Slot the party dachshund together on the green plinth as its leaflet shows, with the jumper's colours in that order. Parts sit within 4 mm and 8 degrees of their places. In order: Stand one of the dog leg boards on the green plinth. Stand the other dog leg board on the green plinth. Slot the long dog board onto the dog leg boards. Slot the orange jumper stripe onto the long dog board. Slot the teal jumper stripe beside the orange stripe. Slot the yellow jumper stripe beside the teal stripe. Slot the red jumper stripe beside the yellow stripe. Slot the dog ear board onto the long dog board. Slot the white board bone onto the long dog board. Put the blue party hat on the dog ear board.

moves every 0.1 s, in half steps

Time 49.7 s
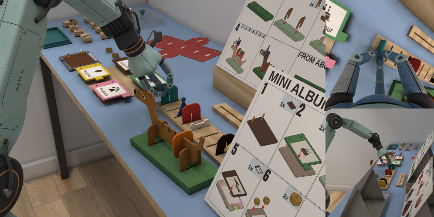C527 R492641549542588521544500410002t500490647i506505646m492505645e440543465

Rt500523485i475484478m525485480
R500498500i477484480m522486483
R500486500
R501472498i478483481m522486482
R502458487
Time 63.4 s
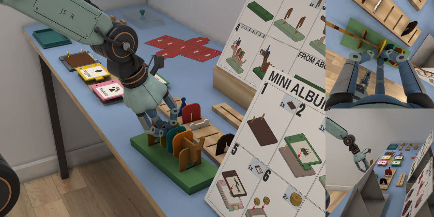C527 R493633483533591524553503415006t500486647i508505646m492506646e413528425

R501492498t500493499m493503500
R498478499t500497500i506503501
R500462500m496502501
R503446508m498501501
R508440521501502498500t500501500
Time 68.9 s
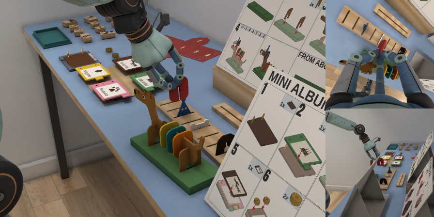C527 R497616506540588525550501414000t500490646i505504646m495504646e421529427

R459472423500494500500
R460488430500496500500
R472512447499496502500
R482530467
R493536486
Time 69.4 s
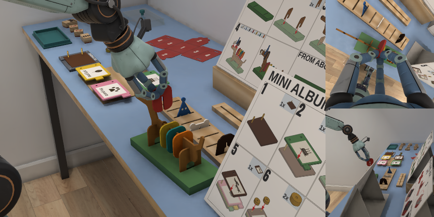C527 R489615490539588527554502416000t500490646i505504646m495504646e406529415

R498534495
R500520500
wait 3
R500500500
hold
hold
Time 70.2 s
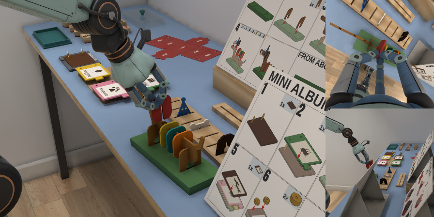C527 R488619489539588527554502416000t500490646i505504646m495504646e407529417

R503502499501500503500
R505506498500500504500
R503512499
R500518500
R500524500
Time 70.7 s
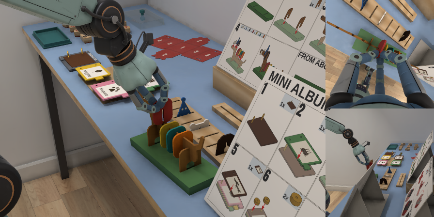C527 R489622489537589527554503416000t500490646i505504646m495504646e409529418

R500530500
R498534499
R500532500
R500532500
R499530502
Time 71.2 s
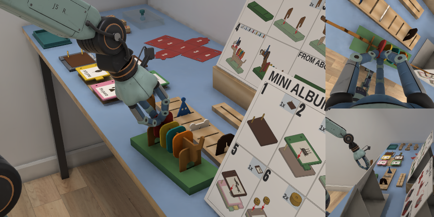C527 R489631489537589527554503416000t500490646i505504646m495504646e412528422

R500522500
R500512500
hold
hold
R500500500
hold
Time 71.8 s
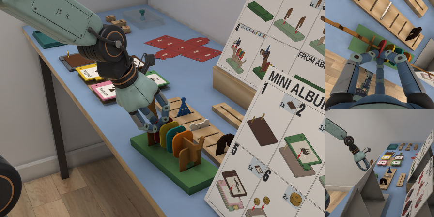C527 R489634489537589527554503416000t500490646i505504646m495504646e414528423

Rt500516490i481488485m520488485
Rt500506497i493496496m507496496
R501500498t500499500i501500500m499500500
R501498498t500497500i503502500m497501500
R501496498t500495500i504502500m496502500
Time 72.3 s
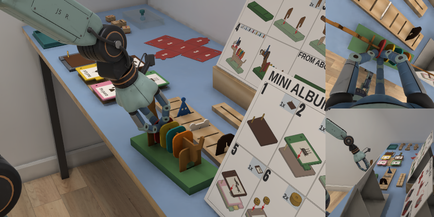C527 R489634489537589527554503416004t500487647i507505646m493505646e413528423

R501494498t500493500i507504500m493503500
R501492498m493503500
R500482500t500499500i505502500
R502466501i503501501
R505452498
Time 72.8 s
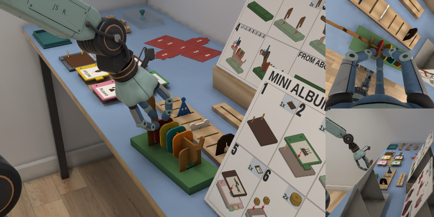C527 R489629488537589527554503416018t500482646i514508646m486508646e411529421

R514446498499502502500
R536460495499504502500m499500501
R562482492497506501500
R579502487496508500500
R591514486496508500500
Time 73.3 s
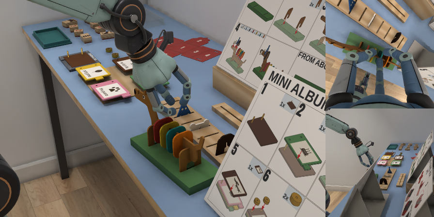C527 R501621487537590524550502414019t500483646i515509647m484509647e414528426

R591524486496508500500
R588532486496508498500
R574536489498508499500
R555536491498506499500
R531536495
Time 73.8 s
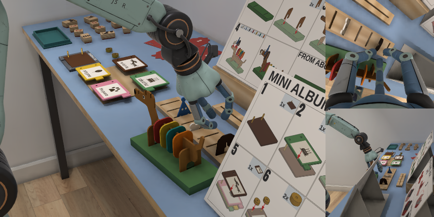C527 R523629484537591519545501410019t500483646i515509647m484509647e431531437

R512532499
R500518500
hold
hold
hold
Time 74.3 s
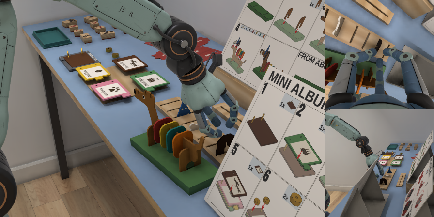C527 R524633483538591519544500410019t500483646i515509647m484509647e433532439

hold
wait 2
R501512503t500498501i501501500m499501500
R501526503t500498501
R501534503t500498500
R501534503
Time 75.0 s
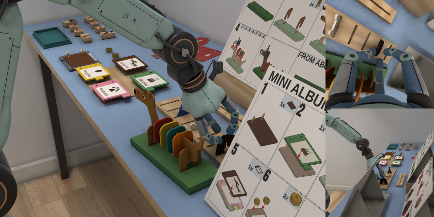C527 R524639484538591519544500410022t500481647i516510647m484509647e436533440

R499528502
R500518500
hold
hold
hold
Rt500505500i495497500m505497500
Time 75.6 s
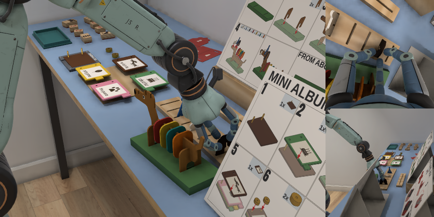C527 R524642484538591519544500410022t500481647i516510647m484509647e438534441

hold
Rt500505500i495497500m505497500
Rt500505500i495496499m506497499
Rt500505500i495497499m505497499
Rt500505500i495497500m505497500
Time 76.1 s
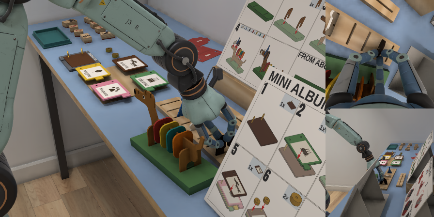C527 R524642484538591519544500410006t500488647i509506647m491506647e438534441

Rt500500499i500499500m505497500
Rt500499499
Rt500507497i493495496m506496496
Rt500516493i483490489m515490488
Rt500523487i474485480m524486479
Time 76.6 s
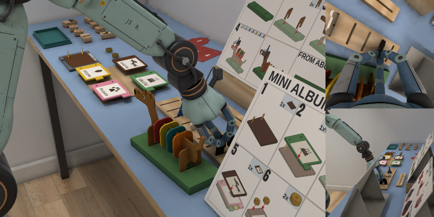C527 R524642484538591519544500410001t500489647i506504646m495504646e438534441

Rt500523486i474484479m526484478
R500494500m525484478
R500480500m524485479
R496462500i475485479
R488442503
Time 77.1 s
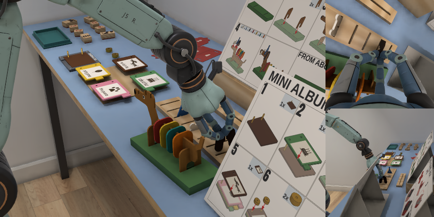C527 R524636484538591519544500410000t500490646i506504646m495504646e435533440

R471428510500496500500
R449424518500494500500
R433424524502494501500
R425430527501494503500
R420434529501494503500
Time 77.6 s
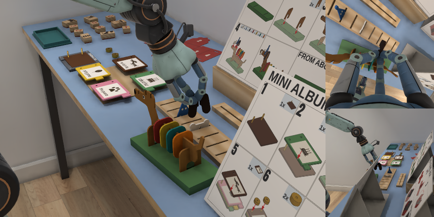C527 R507616490537590521549501413000t500490646i506504646m495504646e420529430

R417438531501492503500
R414444532501492503500
R414450532501494503500
R425464527501494503500
R444484520
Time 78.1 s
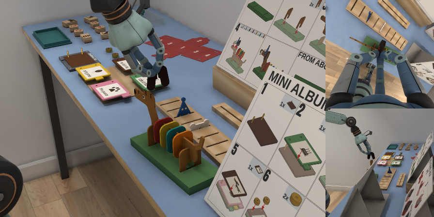C527 R486603497535590524554501416000t500490646i506504646m495504646e411529416

R465506514
R485526508
R496526503
R500514500
hold
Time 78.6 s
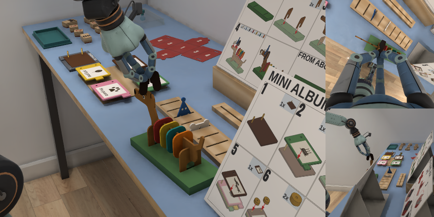C527 R483607498534591524554502416000t500490646i506504646m495504646e412529414

hold
hold
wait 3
R502504501503498499500
R504508500505498498500
R503512499
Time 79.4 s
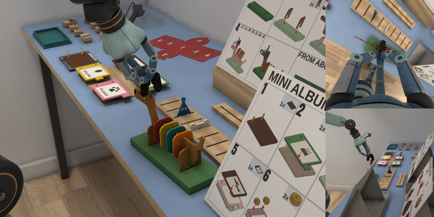C527 R483608498535590526555503416000t500490646i506504646m495504646e412529414

R500516500502500501500
R500522500
R498528499
R500530500
R500528500
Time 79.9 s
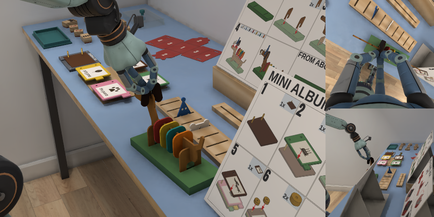C527 R483615498534590527555504416000t500490646i506504646m495504646e412529416

R500528500
R498528499
R498520499
hold
R500502500
hold
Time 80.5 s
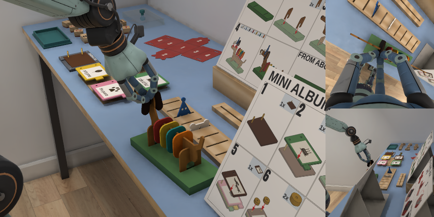C527 R483620498534590527555504416000t500490646i505504646m495504646e414529418

hold
hold
Rt500512494i486492491m513492491
R501498498t500499500i499500500m501500500
Rt500498500i502501500m498501500
R501496498t500496500i504502500m497502500
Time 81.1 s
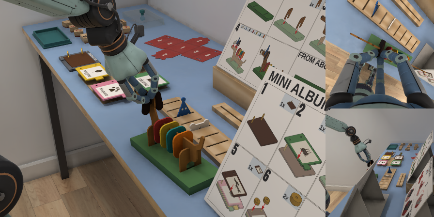C527 R483620498534590527555504416004t500487647i507506646m493506647e413529418

R501496498t500494499i507503499m493504499
R501492498t500493499i507503500m493503500
R500476500t500497500
R502460501m496501501
R509456504
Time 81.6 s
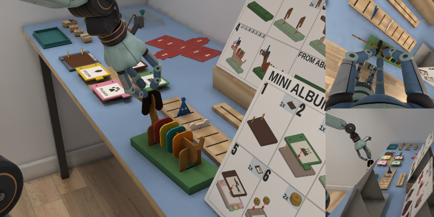C527 R483613498534590527555504416018t500482646i514509646m486509646e412529416

R524460511
R550472526497504501500
R574486540496506503500
R587508546496508503500
R581530543496508500500
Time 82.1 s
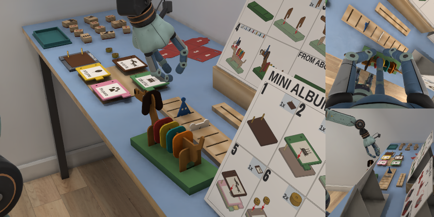C527 R500610507533592523551503414018t500482646i514509646m485509647e421529429

R565560535496508500500i501500500
R548584525497508501500
R528594515497508501500
R512592508497506501500
R503574504498504499500
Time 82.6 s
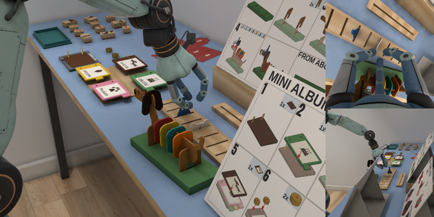C527 R510633512533593517545500411019t500482647i515509646m485509647e436534444

R500548500
R498524499
hold
hold
hold
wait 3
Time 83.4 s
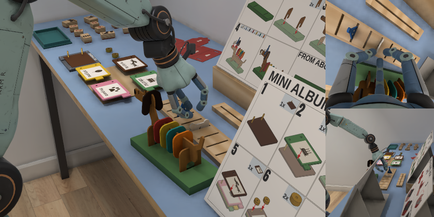C527 R509637512534593516544500410019t500482647i515509646m485509647e438535446

R499516497t500499500i501501500m498501500
R499534497
R499544497
R500544500
R500536500
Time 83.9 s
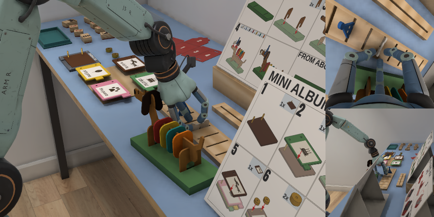C527 R509647511534593516544500410022t500481647i516510646m483510647e441537449

R498522499
R498510499
hold
hold
Rt500505500i496498500m503498501
hold
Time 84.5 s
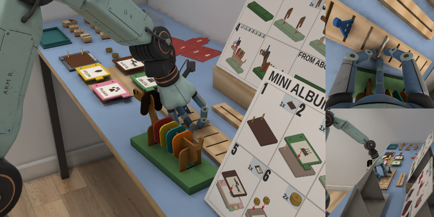C527 R509648511534593516544500410017t500484647i515509646m486509646e442537450

Rt500505500i496498500m503497500
Rt500505500i496497500m504497500
Rt500505500i496497500m504497500
Rt500505500i496497500
Rt500501500i498499500
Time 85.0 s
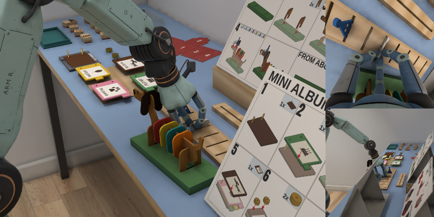C527 R509648511534593516544500410007t500489647i510506647m490506647e442537450

Rt500508496i490494494m510494494
Rt500516490i481488486m519488486
Rt500522485i475484479m525484479
R500498500i479486483m521485482
R500486500t500522486i478486482
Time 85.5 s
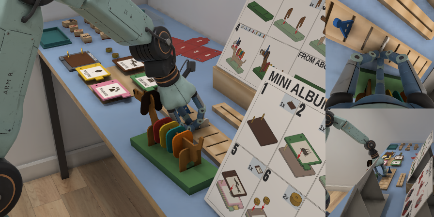C527 R509648511534593516544500410000t500491646i505505644m495505644e442537450

R500470500
R500450500t500521487m522485482
R498430499500498500500
R489412499500496500500
R478400499502494501500
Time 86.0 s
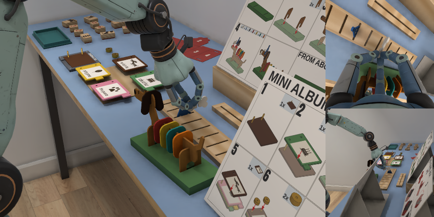C527 R508630511534593518546500411000t500491646i505505644m495505644e435534444

R463402498501494503500
R448408498499494502500
R429424500500492500500
R414442499502494501500
R404462497501494503500
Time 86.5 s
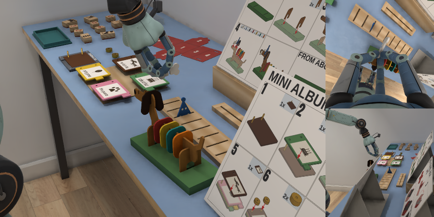C527 R489609511532592521551501414000t500491646i505505644m495505644e423529429

R402480498499494502500
R420506500499494502500
R445530500501496503500
R471540500
R489538499
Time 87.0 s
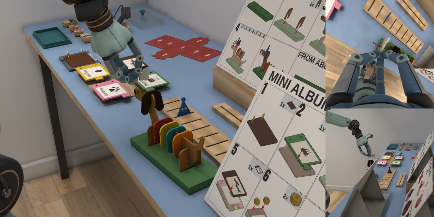C527 R474613510531593522554502416000t500491646i505505644m495505644e421529420

R498526499
hold
hold
hold
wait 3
R503500499501498503500
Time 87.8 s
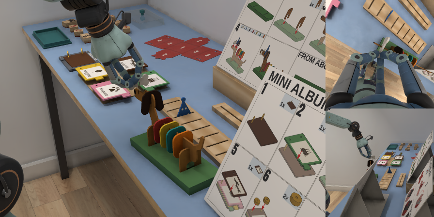C527 R473616510530593522554502416000t500491646i505505644m495505644e421529421

R504502500500498504500
R503508499498498504500
R500516500
R500520500
R500522500
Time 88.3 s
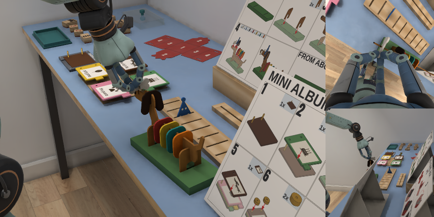C527 R474619510528594522555503417000t500491646i505505644m495505644e421529423

R500524500
R500522500
R500514500
hold
hold
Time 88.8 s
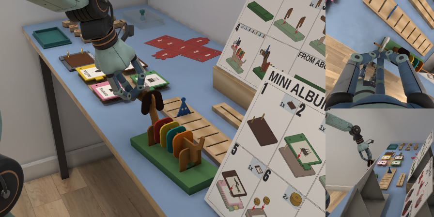C527 R474623510528594522555503417000t500491646i505505644m495505644e422529425

hold
Rt500511494i489492492m512492492
R500498500t500500499i499500500m501500500
R499496497t500498500i502501500m498501500
R497494496t500496500i503502500m497502500
R495494496i503502499m497502499
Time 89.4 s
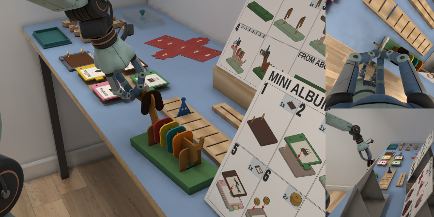C527 R474622509528593522555503417005t500488646i507507645m493507645e422529424

R497492496t500498500i502501500
R499476497t500498500i503501501m497501501
R500460500t500498500i504501501m496501501
R506450505501502498500t500498500i504501502m496501502
R518448513t500498500i504501501m496500501
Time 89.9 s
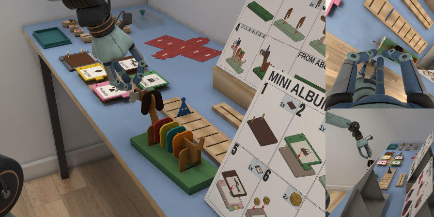C527 R474614509529593522555503416013t500485646i512508645m488508645e420529421

R541470530502504496500i503500501
R562498547501506494500
R574522555502508492500
R577536556502510490500
R575546556502508490500
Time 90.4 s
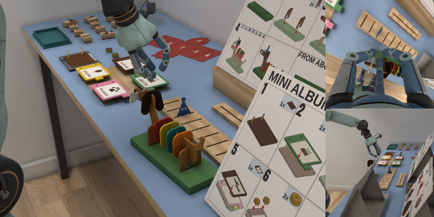C527 R490614521535591521550501413017t500483646i514508646m485508646e428531436

R572554554504508491500
R560566546504508491500
R545570535503506493500
R525560518503504495500
R508544506
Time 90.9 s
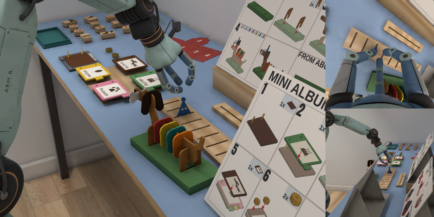C527 R504631532541589520544500410017t500483646i514508646m485508646e438537452

R499524502
R498508499
hold
hold
hold
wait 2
